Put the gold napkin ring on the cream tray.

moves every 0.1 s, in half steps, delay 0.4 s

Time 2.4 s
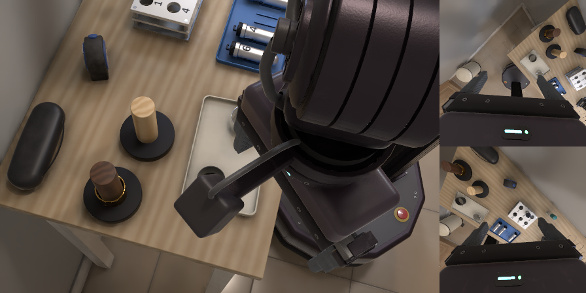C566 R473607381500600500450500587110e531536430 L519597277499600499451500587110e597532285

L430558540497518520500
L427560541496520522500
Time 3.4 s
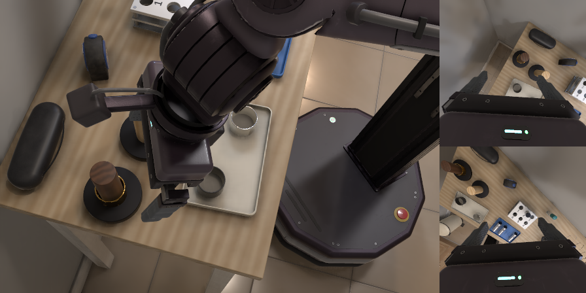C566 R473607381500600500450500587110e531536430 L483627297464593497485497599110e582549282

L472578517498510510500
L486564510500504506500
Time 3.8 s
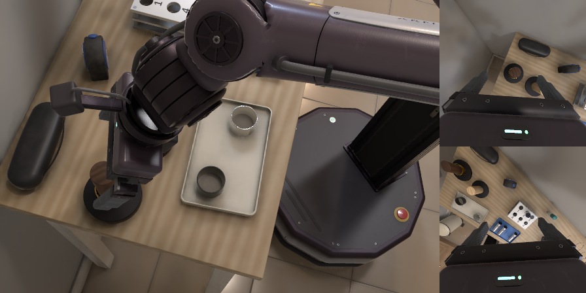C566 R473607381500600500450500587110e531536430 L470644303452588499498499600110e575562284

L503508499
hold
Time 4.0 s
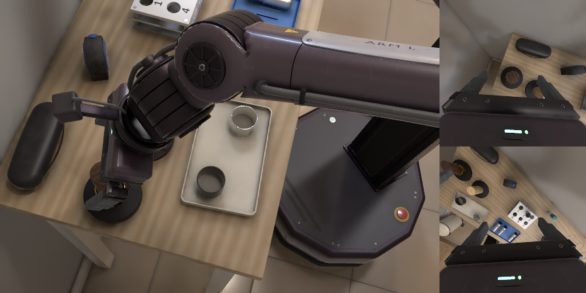C566 R473607381500600500450500587110e531536430 L468652305450587500500499600110e573567285

L504498500
L504498500500500500466
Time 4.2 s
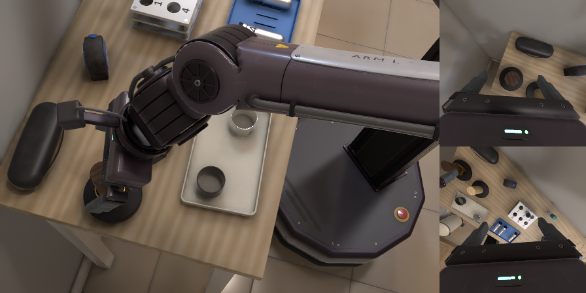C566 R473607381500600500450500587110e531536430 L468655305450587500500499600110e572569285

L504510500
L504528500498500499500
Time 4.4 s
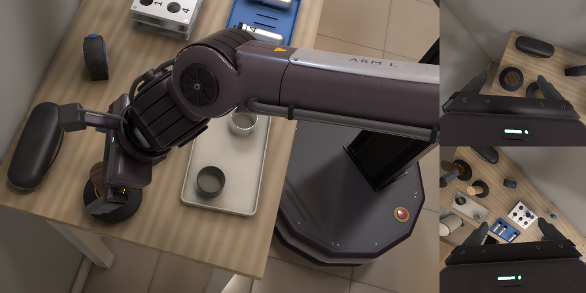C566 R473607381500600500450500587110e531536430 L468655305450586500500500600110e572569285

L504550500
L503570499
L503578499e489568507
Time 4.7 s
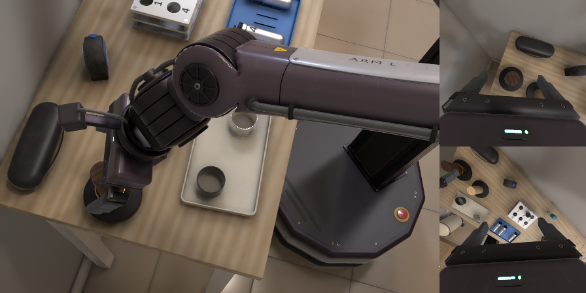C566 R473607381500600500450500587110e531536430 L468655305450587500500500600110e572570285

L504576500
L504560500
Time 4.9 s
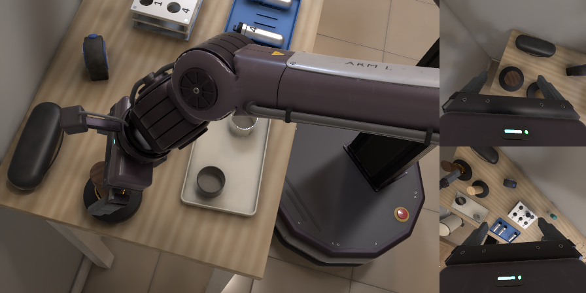C566 R473607381500600500450500587110e531536430 L468660305450587500500500600097e571573286

L504538500
L506518500
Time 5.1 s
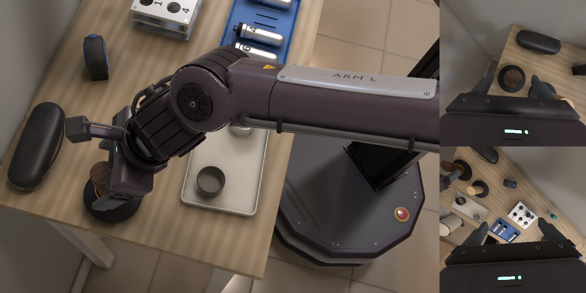C566 R473607381500600500450500587110e531536430 L467668305450587500500500600076e570580286

L504504500
L504500500
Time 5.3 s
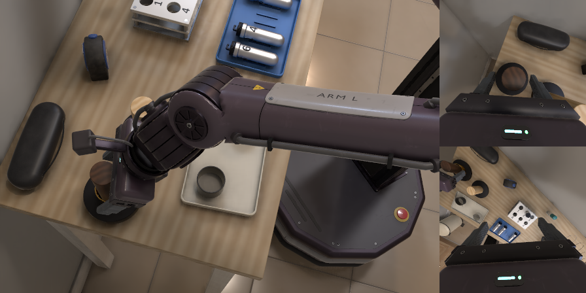C566 R473607381500600500450500587110e532536429 L468677305451587500500500600076e569586287

hold
hold
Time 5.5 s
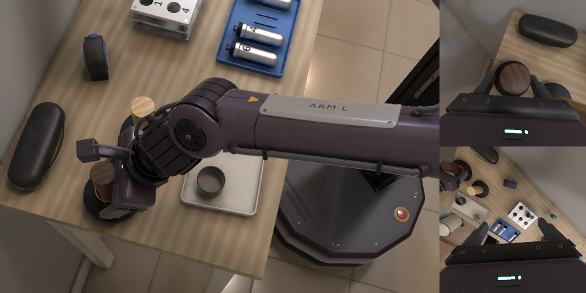C566 R473607381500600500450500587110e532536430 L468680305450587499500500600076e569587287

hold
hold
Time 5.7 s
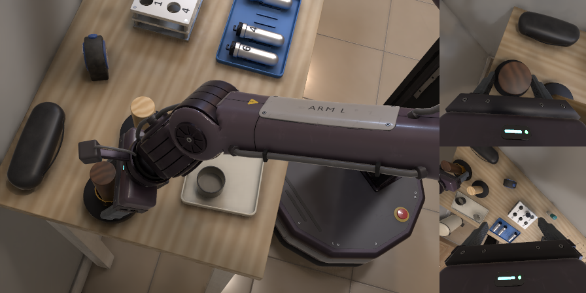C566 R473607381500600500450500587110e532536430 L468681305450587499500500600076e569588287

L507496498
hold
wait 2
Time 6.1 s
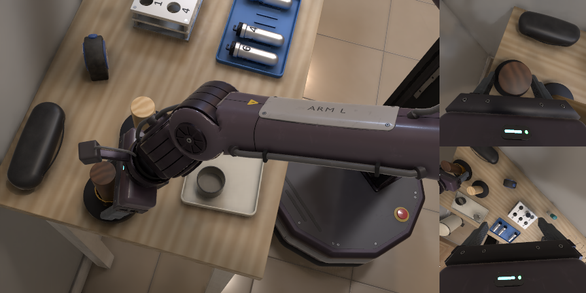C566 R473607381500600500450500587110e531536430 L468681305450587499500500600076e569588287

L504498500500500500460
L504498500500500500460
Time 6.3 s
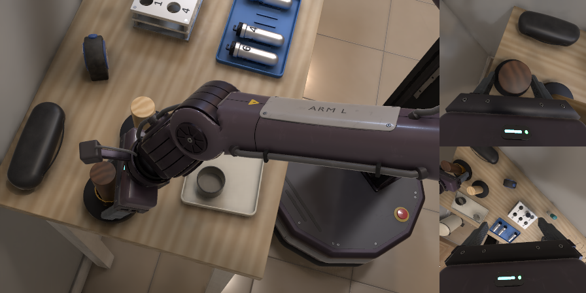C566 R473607381500600500450500587110e531536430 L468681305450587499500500600076e569587287

L504498500500500500460
hold
L504498500500500500460
L503498499499500502460
L503498499499500502490
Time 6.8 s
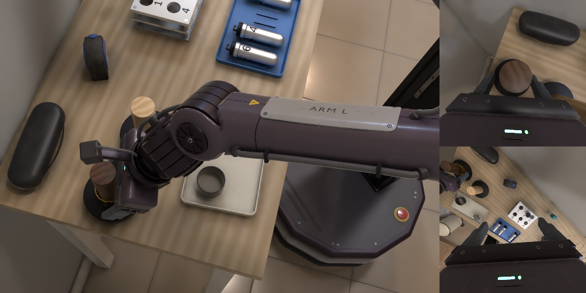C566 R473607381500600500450500587110e531536429 L468681305450587499500500600076e569587287

L504498500500500500490
L504488500500500500490
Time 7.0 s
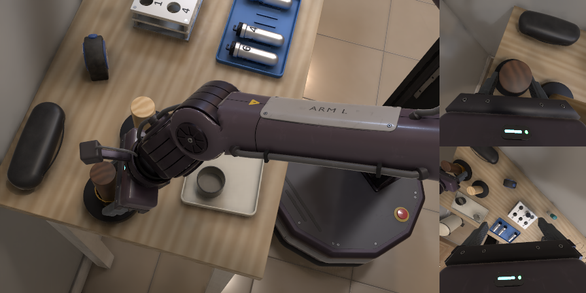C566 R473607381500600500450500587110e531536429 L468681305451587499500500600049e569587287

L504470500
L505448498
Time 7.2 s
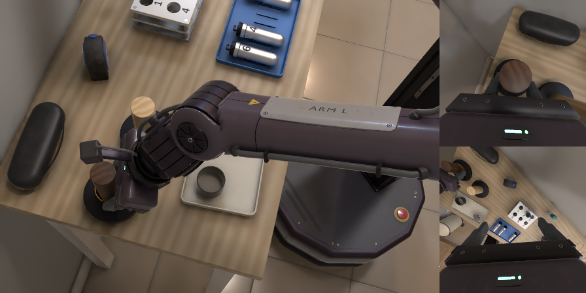C566 R473607381500600500450500587110e531536430 L468681305450587499500501600047e569587286

L505430498
L506420500e506456496
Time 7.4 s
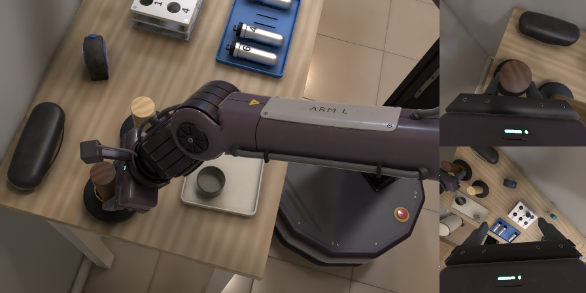C566 R473607381500600500450500587110e531536429 L468681305450587499500501600047e569587286

L506416500e506452500
L506418500e509456499
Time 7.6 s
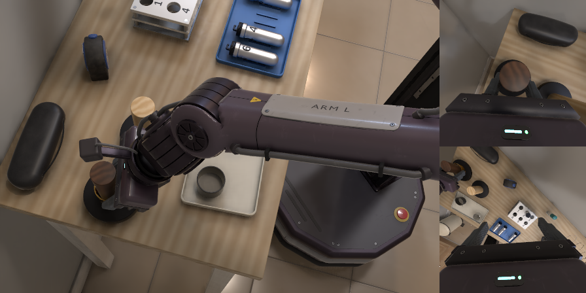C566 R473607381500600500450500587110e531536430 L468677305450587499500501600047e570583285

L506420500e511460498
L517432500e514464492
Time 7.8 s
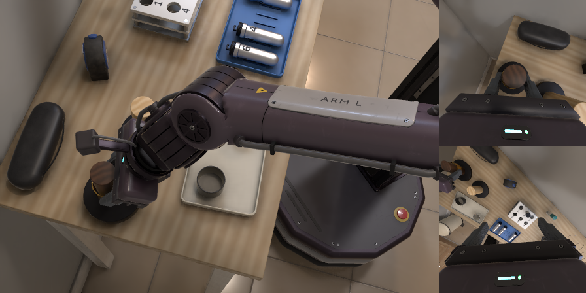C566 R473607381500600500450500587110e531536430 L468668305450587499500501600047e571578283

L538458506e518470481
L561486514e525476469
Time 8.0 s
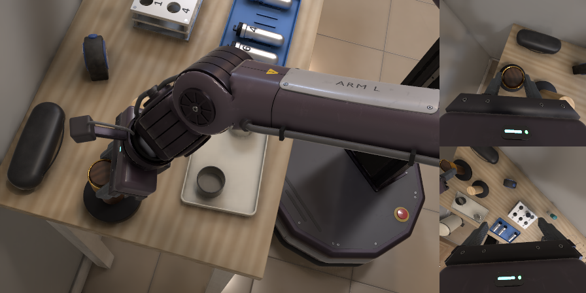C566 R473607381500600500450500587110e531536430 L469659305450587499500501600047e572572283

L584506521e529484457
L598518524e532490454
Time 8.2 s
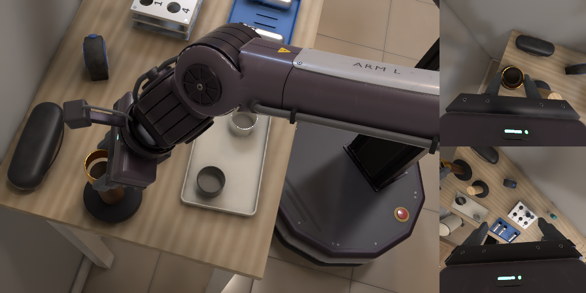C566 R473607381500600500450500587110e531536430 L469651305450586499500501600047e574567281

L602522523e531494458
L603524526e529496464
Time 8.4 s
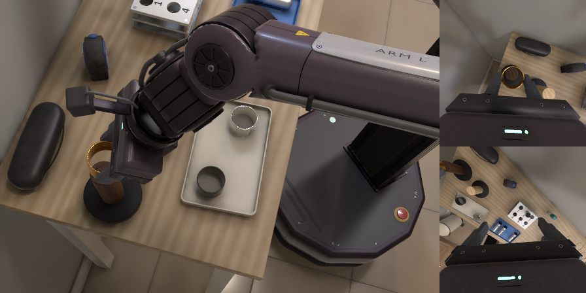C566 R473607381500600500450500587110e531536430 L474648306450587499500501600047e577564278

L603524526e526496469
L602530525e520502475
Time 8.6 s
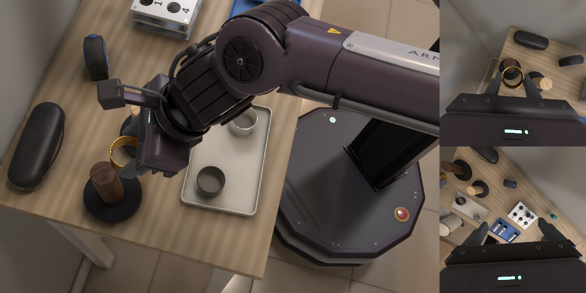C566 R473607381500600500450500587110e531536430 L484649309450586499500501600047e581563272

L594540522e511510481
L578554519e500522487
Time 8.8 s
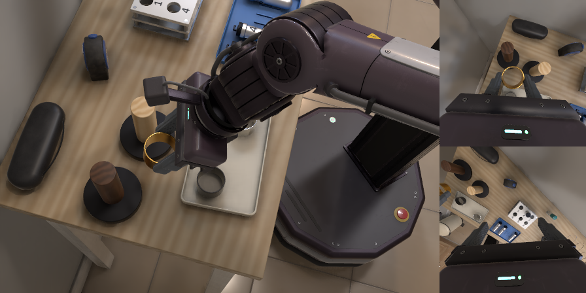C566 R473607381500600500450500587110e531536430 L495652312450586499500501600047e585562268

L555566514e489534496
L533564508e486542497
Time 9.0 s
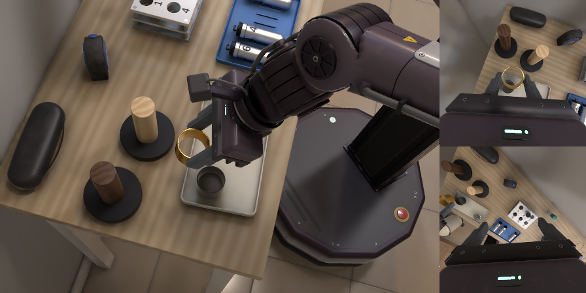C566 R473607381500600500450500587110e531536429 L506655315450586499500501600047e587562265

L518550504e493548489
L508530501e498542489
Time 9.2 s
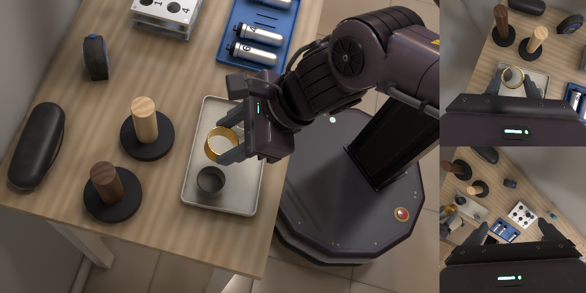C566 R473607381500600500450500587110e531536429 L516660317450586499500501600047e588564264

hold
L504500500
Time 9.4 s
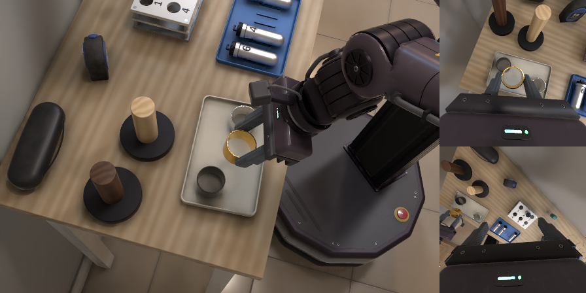C566 R473607381500600500450500587110e531536429 L521667319450587499500501600047e586568263

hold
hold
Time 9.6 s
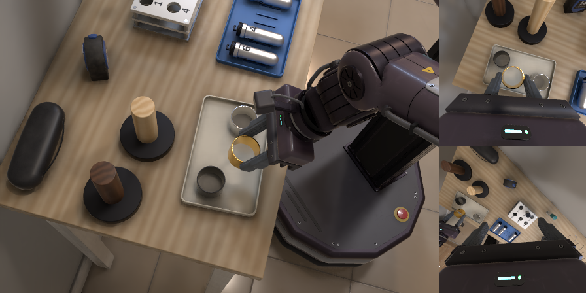C566 R473607381500600500450500587110e531536429 L522672319450587499500501600047e586573262

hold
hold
